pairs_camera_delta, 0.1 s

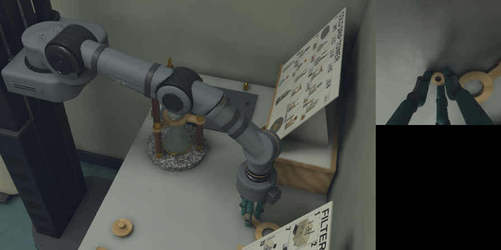R 177 260 1250, 0 70 71, 98 -14 14, 29. Camera 1852, 0 -70 -72

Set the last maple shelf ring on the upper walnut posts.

position x=+0 y=+0 z=+0 grip=-7
